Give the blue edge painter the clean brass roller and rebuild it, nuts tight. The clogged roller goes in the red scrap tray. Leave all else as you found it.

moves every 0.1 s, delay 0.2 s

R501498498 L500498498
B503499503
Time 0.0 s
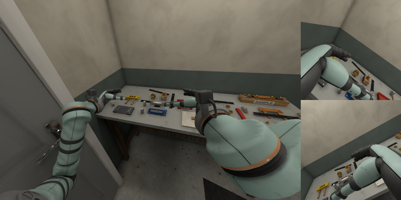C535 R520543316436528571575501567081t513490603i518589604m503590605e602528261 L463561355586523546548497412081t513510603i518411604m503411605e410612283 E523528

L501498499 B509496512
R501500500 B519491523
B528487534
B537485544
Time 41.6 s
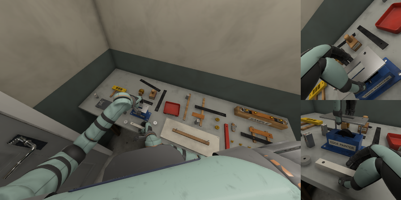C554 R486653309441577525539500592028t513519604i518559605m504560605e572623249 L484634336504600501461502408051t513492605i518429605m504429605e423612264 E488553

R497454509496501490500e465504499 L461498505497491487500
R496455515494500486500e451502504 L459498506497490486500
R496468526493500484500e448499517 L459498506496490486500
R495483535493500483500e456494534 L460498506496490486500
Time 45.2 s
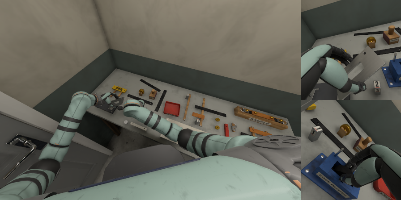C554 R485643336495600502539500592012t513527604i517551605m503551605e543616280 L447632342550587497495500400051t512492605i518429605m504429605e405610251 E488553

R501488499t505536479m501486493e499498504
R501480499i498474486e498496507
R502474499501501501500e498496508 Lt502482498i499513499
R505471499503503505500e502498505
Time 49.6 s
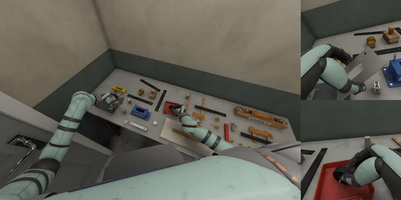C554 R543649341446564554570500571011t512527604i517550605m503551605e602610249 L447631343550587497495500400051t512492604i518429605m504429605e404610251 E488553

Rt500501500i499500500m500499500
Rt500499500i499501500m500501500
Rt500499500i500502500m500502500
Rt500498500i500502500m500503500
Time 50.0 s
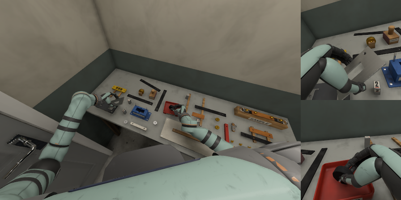C554 R543649342446564554570500571013t512526604i517551605m503551605e602610249 L447631343550587497495500400051t512492604i517429605m504429605e404610251 E488553

Rt500498500i500503500m500503500
R500494499t500493500i500507500m500507500
R500486499t501494500
R499479499i501505500
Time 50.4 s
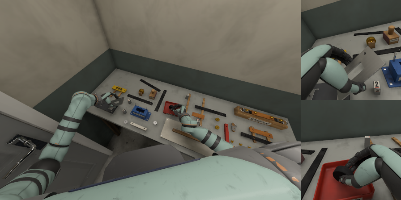C554 R543649342446564554570500571018t512524604i517554605m503554605e602610249 L447631343550587497495500400051t512493604i517429605m504429605e404610251 E488553

R499473500499499499500e506495507
R497469503497498495500i501501500e506494516
R492467506494496491500e501496525
R484470510492494488500e491501534
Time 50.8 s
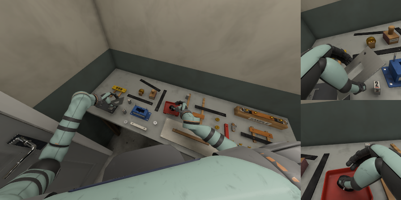C554 R543639342446566552570500572029t512518604i518559605m503560605e603609250 L447631343550587497495500400051t512493604i517429605m504429605e404610252 E488553

R475476516492493487500e478507542
R467484522492494488500e466510546
R461491526493495490500e458508546
R458495527494495491500e455504543
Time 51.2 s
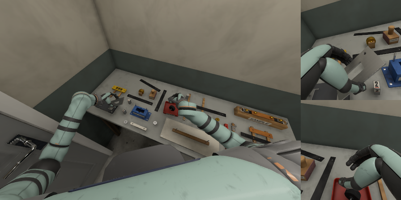C554 R532628349457582538562497579029t512518604i518560605m503560605e595611270 L447632343549587497495500400051t512493604i517429605m504429605e404610251 E488553

R458497527495495492500e454499541
R458497527495496492500e455494539
R458497527495496491500e454488538
R458498527495496492500 L500498499t503481498m499507499
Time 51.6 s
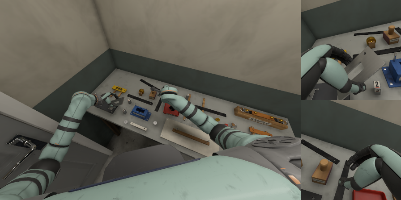C554 R516628360464589528556496583029t512518604i518560605m503560605e580612284 L447631342549587497495500400051t512493604i517429605m504429605e404610251 E488553

R459498528494496492500
R459500528494495491500
R460503527494495491500
R467509523494495490500
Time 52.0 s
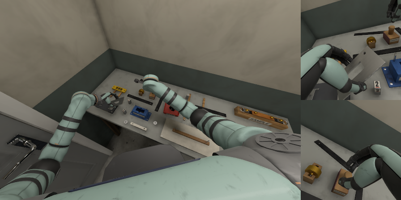C554 R498628372476596517550497587029t512518604i518560605m503560605e559605300 L447631342549587497495500400051t514493604i517429605m503429605e404610251 E488553

R477516516493494489500
R487518509494495491500 Lt500481498i500512499
R494514504497497494500
R499508502498498497500
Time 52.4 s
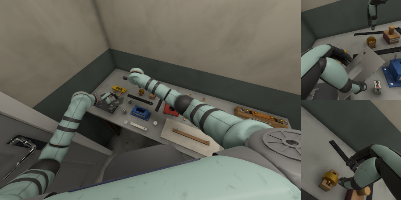C554 R485634381491599505542499591029t512518604i518560605m503560605e540591310 L447631342550587497495500400051t514493604i517429605m503429605e405610251 E488553

hold
hold
hold
R501499499
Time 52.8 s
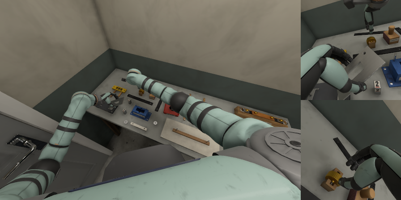C554 R484637382496600502540500592029t512518604i518560605m503560605e534587311 L447631342550587497495500400051t513493604i517429605m503429605e405610251 E488553

R501500499
R501505499 Lt499481498
R502511498
R502515499
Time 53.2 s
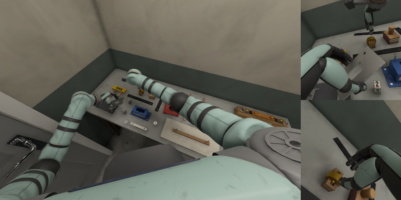C554 R484638382495600502540500592029t512518604i518560605m503560605e534587311 L447631342550587497495500400051t513493604i517429605m503429605e405610251 E488553

R502516499
R502514499
R502511499
R501505499501500500500
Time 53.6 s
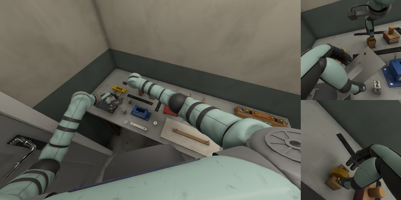C554 R484645382495600502540500592029t512518604i518560605m503560605e532588310 L447631342550587497495500400051t511493604i517429605m503429605e405610251 E488553

hold
hold
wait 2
R502499498
R503499498
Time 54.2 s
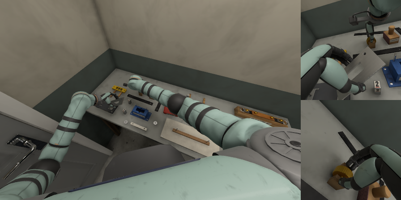C554 R484648382495600503540499592029t512518604i518560605m503560605e531588309 L447631342550587497495500400051t511493604i517429605m503429605e405610251 E488553

Lt502481498
Rm501501500
hold
hold
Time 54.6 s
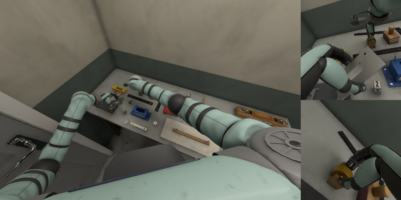C554 R485648382495600503540499592029t512518604i518560605m503560605e532588309 L447631342550587497495500400051t511493604i517429605m503429605e405610251 E488553

R501497499t500505500i500495500m500496500
hold
R501498499i500495500m500495500
R501499499t500504500i500495500m500495500
Rt500504500i500495500m500495500
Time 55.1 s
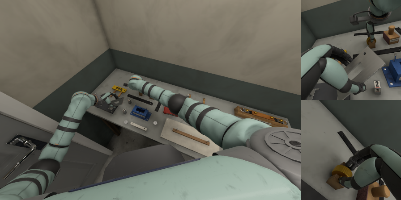C554 R485647382495600503540500592024t513521604i518557605m504558605e532588309 L447631342550587497495500400051t512493604i517429605m503429605e405610251 E488553

Ri500495500m500495500
Rt500503500i500495500m500495500
Rt500499500i500499500m500495500
Rt501508498i499494498m500498499
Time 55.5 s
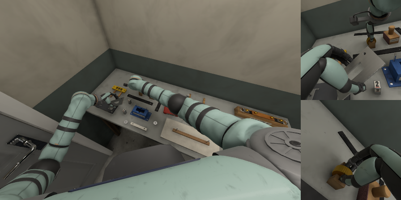C554 R485648382495600503540499592015t513525604i518552606m504552605e532588309 L447631342550587497495500400051t512493604i517429605m503429605e405610251 E488553

Rt502518494i499489495m500496497
Rt503525490i499485493m500494496
R501497498
R501490498i499485494m500493497
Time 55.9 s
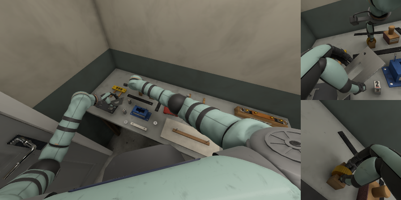C554 R485648382495600503540500592012t513525604i517549605m504550605e532588309 L447631342550587497495500400051t512493604i517429605m503429605e405610251 E488553

R502482499t502523491e507497505
R502475498
R501468496
R501459489
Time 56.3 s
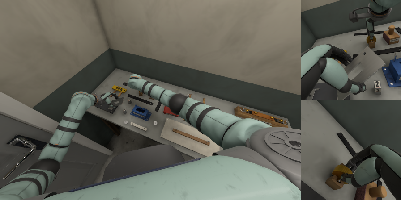C554 R485643382495600503540499592011t513527604i516550605m503550605e535588310 L447631342550587497495500400051t512493604i517429605m503429605e405610250 E488553

R501456481
R502468466
R502483452e507528479
R502493446e504531472
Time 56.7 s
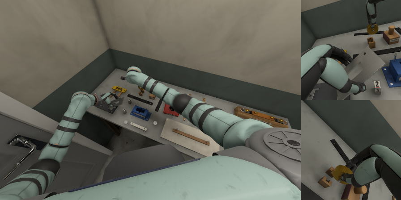C554 R485628377495600503540499592010t513527604i516550605m503550605e538590310 L447631342550587497495500400051t512493604i517429605m503429605e405610250 E488553

R502498444e499531466
R501499444e496529462
R501502447e498523466
R501511456e504517474
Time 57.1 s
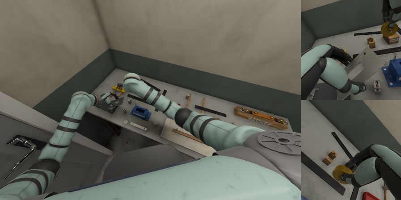C554 R485624353495600503540499592010t513527604i516550605m503550605e540607293 L447631342550587497495500400051t512493604i517429605m503429605e404610251 E488553

R501520468e508513482
R501522483
R501517494
R501509498
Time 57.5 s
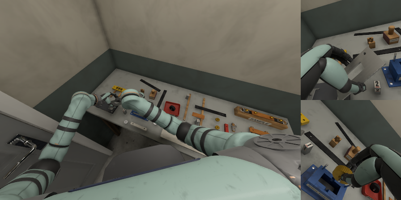C554 R485629337495600503540499592010t513527604i516550605m503550605e542613286 L447631343550587497495500400051t512493604i517429605m503429605e405610251 E488553

Rt501522491
hold
hold
R500500499502498500500
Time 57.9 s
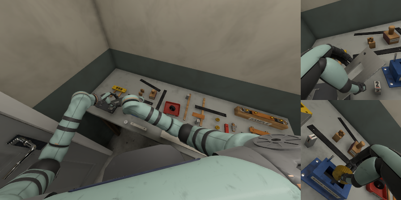C554 R485634335495600503540499592010t512527604i516550605m503550605e544613285 L447631342550587497495500400051t512493604i517429605m503429605e404610251 E488553

R499503499503496499500
R500508499502497499500
R501513500
R501512500500499500500
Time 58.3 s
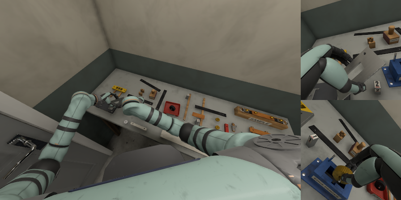C554 R485635336496600505537497593010t512527604i516550605m503550605e545613286 L447631342550587497495500400051t512493604i517429605m503429605e405610251 E488553

R501509499
R501506499
R501505499
R502503499e503498504
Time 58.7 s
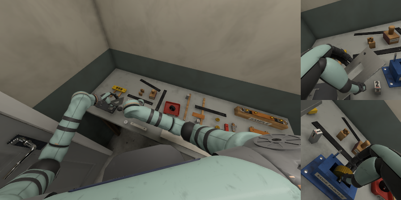C554 R485641336497600505535496593010t512527604i516550605m503550605e548613287 L447631342550587497495500400051t512493604i517429605m503429605e404610251 E488553

hold
R501499499
hold
R501500499t501517494i501487495m500494497
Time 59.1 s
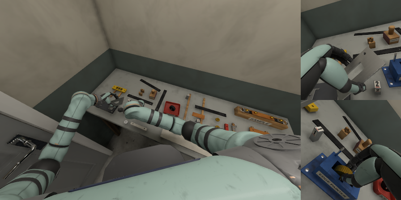C554 R485643336497600505536496593010t512527604i516550605m503550605e549612288 L447631342550587497495500400051t512493604i517429605m503429605e405610251 E488553

Rt500506499i500496499m500498500
Rt500499500i500501500m500501500
Rt500499500m500501500
Rt500498500i499502500m500502500
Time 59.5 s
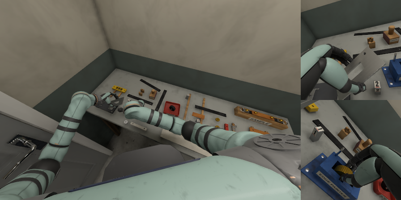C554 R485643336497600505536496593011t512527604i517550605m503551605e548612288 L447631342550587497495500400051t512493604i517429605m503429605e404610251 E488553

Rt500498500i499502500m500503500
R501498499t500495500i499507500m500507500
R501491499t500493500i501509500m500509500
R501483499t501495500i501506500m501506500
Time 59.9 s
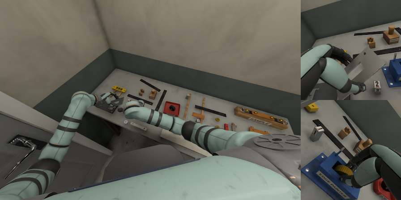C554 R485643336497600505536496593016t512524604i516553605m503553605e548612288 L447631342550587497495500400051t512493604i517429605m503429605e405610251 E488553

R502477499501500502500t501498500i502502500
R502474497502501504500m501500500 L502498499500501500500
R502476492503501509500m500499500e506503496 L508498498501502502500
R503481487504501513500 L516498497502504505500
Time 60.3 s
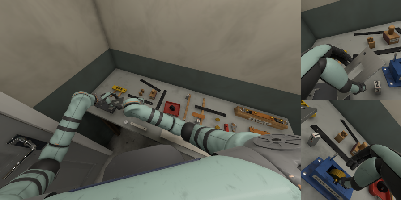C554 R485636336494600506536496593028t512519604i517560605m504560605e547613287 L447631342550587497494500400051t512493604i517429605m503429605e405610251 E488553

R505488478505501515500 L526498495502506509500
R506495470506501516500 L534498494503508512500
R507499464506500516500e530509482 L539497493503509513500
R506502461505500516500e532506483 L542497493503510513500
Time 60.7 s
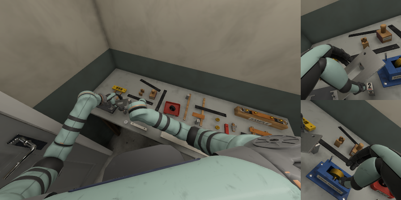C554 R485629328475596513538497593027t513519604i518559605m504559605e553616283 L455632341540591496487502401051t512493604i517429605m503429605e407611253 E488553

R505511464505501516500e534503486 L542498493504510514500t503481498
R504521469505501516500e534501485 L541499492504510514500
R504532480504501513500e529501483 L538498493503509513500
R503537490502500510500e521501482 L534499494503508512500
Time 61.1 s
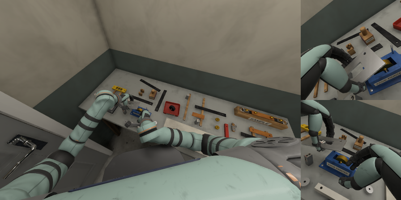C554 R486632313453585522539498592027t513519604i518559605m504559605e566619275 L472632338520598497472503404051t513493604i517429605m503429605e414611259 E488553

R501530495501500507500e513502484 L524503495502506508500
R500519497501500504500e506502486 L514506497501504505500
R500509498e502501492 L506506498t500481498
Re501500498 L501504498
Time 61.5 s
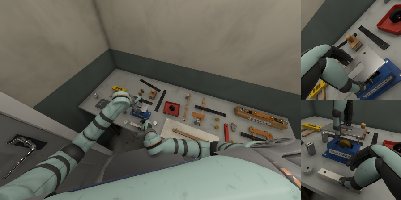C554 R486646309442577525540500592027t513519604i518559605m504559605e575619267 L484633336504600500461501408051t514493604i517429605m503429605e422611265 E488553

L499502499
hold
hold
hold
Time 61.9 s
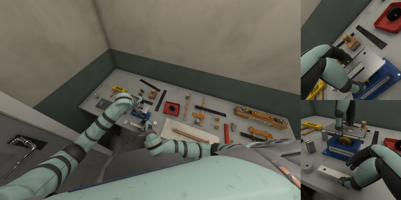C554 R487648309441577525540500592027t513519604i518559605m504559605e576620265 L485635336503600500460501408051t513493604i517429605m503429605e424612265 E488553

hold
hold
R498499499 L498499499t499481498m501507499
hold
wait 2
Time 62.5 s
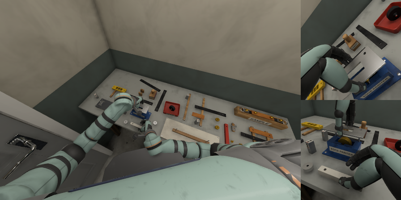C554 R486648309441577525540500592027t513519604i518559605m504559605e576620265 L485635336503600500460501408051t512493604i517429605m503429605e423612265 E488553

hold
L500500498501499500500
L500501498
L500502498501499500500
L500503499
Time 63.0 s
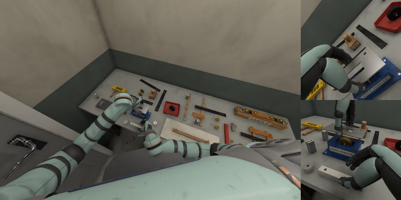C554 R486648309441577525540500592027t513519604i518559605m504559605e576620265 L484636336503600500461502408051t511493604i517430605m504429605e423612264 E488553

L500503499
L501504499t502481498
L501503499
L500502499
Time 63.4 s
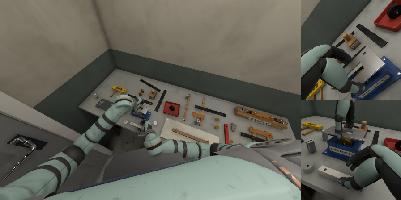C554 R486648309441577525540500592027t513519604i518559605m504559605e576620265 L484638336503600501462502408051t511493604i517430605m504429605e423612263 E488553

hold
hold
L500499499
hold
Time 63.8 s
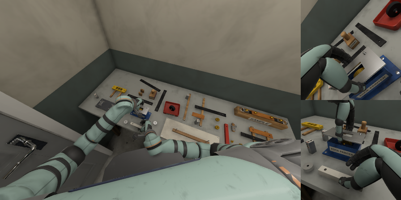C554 R486648309441577525540500592027t513519604i518559605m504559605e576620265 L485639336503600501462502408051t512493604i517430605m504429605e423613263 E488553

L500499499
L500500499
L500502499
L500504499
L500504499
L500503499
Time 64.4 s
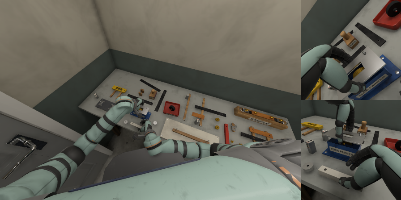C554 R486648309441577525540500592027t513519604i518559605m504559605e576620265 L485640336503600501462502408051t512493604i517430605m504429605e423613263 E488553

L500503499
L500503499
L500503499
L500503499
